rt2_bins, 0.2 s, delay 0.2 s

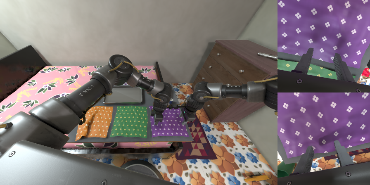R 502 -222 778, -1 1 -100, 98 21 -1, 47. L 459 -35 777, 0 1 -100, -98 -21 0, 47. Base. Head 12 47. Camera 129 17 1396, 67 15 -73, 21 -98 0

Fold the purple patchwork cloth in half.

0 129 128 123 128 128 128 145 129 128 124 128 128 128 145 128 128 128 128 128
